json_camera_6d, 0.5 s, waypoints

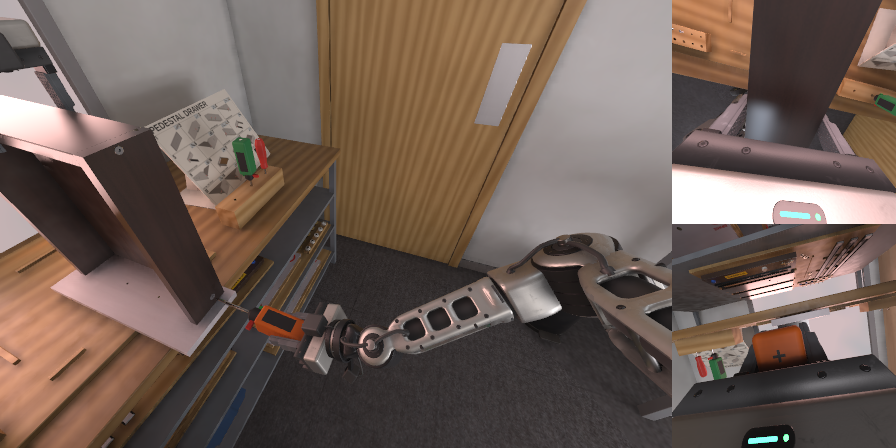R -107 212 522, -86 7 51, -36 62 -70, 42. L -426 -134 364, -4 74 67, 35 -62 70, 87. Base. Camera 539, 0 -75 -66
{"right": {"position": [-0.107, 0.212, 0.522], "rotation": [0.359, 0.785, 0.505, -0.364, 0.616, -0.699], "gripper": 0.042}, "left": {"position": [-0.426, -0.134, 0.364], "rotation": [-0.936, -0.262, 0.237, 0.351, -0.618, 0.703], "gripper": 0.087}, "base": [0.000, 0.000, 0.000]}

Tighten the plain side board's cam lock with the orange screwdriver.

{"right": {"position": [-0.096, 0.204, 0.495], "rotation": [0.360, 0.786, 0.503, -0.364, 0.615, -0.699], "gripper": 0.032}, "left": {"position": [-0.425, -0.139, 0.359], "rotation": [-0.933, -0.268, 0.240, 0.357, -0.603, 0.713], "gripper": 0.066}, "base": [0.000, 0.000, 0.000]}
